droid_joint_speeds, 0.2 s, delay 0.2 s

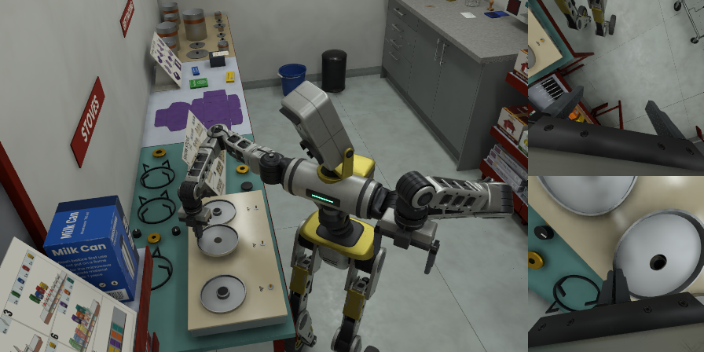R joints 88 109 -97 127 85 -82 3, 250 -439 135, 0 0 -100, -26 96 0, 2. L joints 163 53 -125 94 -48 115 -143, 330 311 490, 0 0 -100, 0 100 0, 110. Torso joints 431. Base. Camera 1059 447 1285, -65 -46 -61, -53 84 -6

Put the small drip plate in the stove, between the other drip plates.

[-0.05, -0.17, -0.08, -0.01, -0.07, 0.10, 0.17, 1.00, 0.00, 0.00, 0.00, 0.00, 0.00, 0.00, 0.00, 0.00, 0.000, 0.000, 0.000, 0.00]
